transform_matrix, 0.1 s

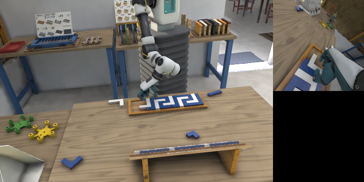R 456 -377 866, 4 -1 -100, -31 -95 -1, 16, tips 17 25 106, 17 69 108, 6 43 74, -10 41 66, -21 39 59. Base. Camera 1357 -795 1536, -80 31 -52, 41 91 -8
matrix: 0.950 -0.310 0.042 0.456 -0.310 -0.951 -0.007 -0.377 0.042 -0.006 -0.999 0.866; gripper: 0.016; thumb: 0.017 0.025 0.106; index: 0.017 0.069 0.108; middle: 0.006 0.043 0.074; ring: -0.010 0.041 0.066; little: -0.021 0.039 0.059
base: 0.000 0.000 0.000

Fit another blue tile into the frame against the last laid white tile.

matrix: 0.950 -0.309 0.042 0.456 -0.310 -0.951 -0.007 -0.376 0.042 -0.007 -0.999 0.867; middle: 0.006 0.044 0.073
base: 0.001 -0.003 0.007
